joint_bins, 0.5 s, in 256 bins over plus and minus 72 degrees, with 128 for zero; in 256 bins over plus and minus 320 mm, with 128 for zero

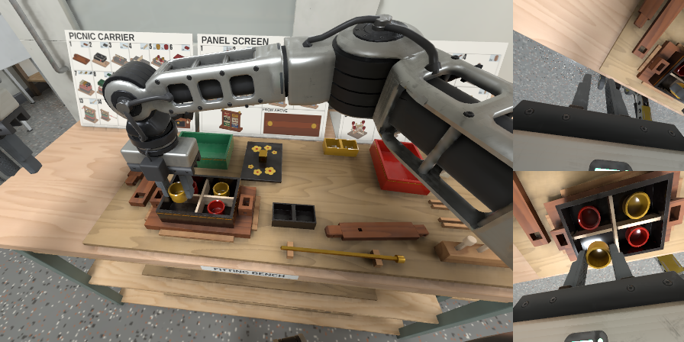R joints 95 -4 -99 76 -82 82 -85, 417 95 105, 0 0 -100, -27 -96 0, 36. L joints 103 64 -92 99 -83 99 -144, 439 330 194, -1 0 -100, 0 -100 0, 24. Torso joints 372. Base. Head -10 46. Camera 119 -14 446, 68 -12 -72, -17 -98 0

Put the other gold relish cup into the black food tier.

127 127 127 128 127 127 129 76 128 128 128 128 128 128 128 56 128 128 128 128 128 128
